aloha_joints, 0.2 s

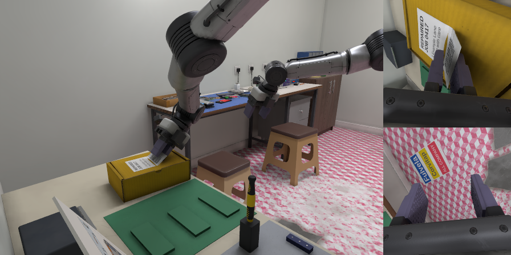R joints 45 5 -70 63 30 -60 58, 583 32 148, 38 16 -91, 3 -99 -16, 64. L joints 44 32 -80 53 31 -87 -132, 500 447 87, -14 69 -71, 14 -69 -71, 14. Torso joints 583. Base. Camera -233 626 403, 89 -35 -30, -38 -93 -2
[0.770, 0.567, -1.393, 0.928, 0.549, -1.512, -2.296, 0.15, 0.780, 0.092, -1.221, 1.107, 0.524, -1.056, 1.016, 0.68, 0.583, 0.000, 0.000, 0.000]

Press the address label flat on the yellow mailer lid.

[0.769, 0.574, -1.386, 0.940, 0.557, -1.506, -2.299, 0.15, 0.780, 0.093, -1.221, 1.108, 0.524, -1.057, 1.016, 0.68, 0.583, 0.000, 0.000, 0.000]
